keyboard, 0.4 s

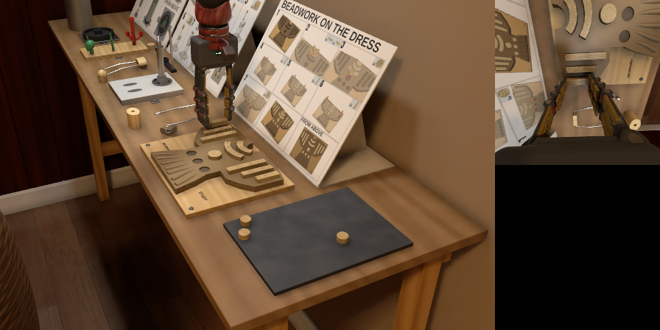R -71 522 1091, -1 100 -1, -89 -1 -45, 47. Camera 579, 0 52 86, 100 0 0

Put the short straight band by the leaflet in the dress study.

> f6 x9
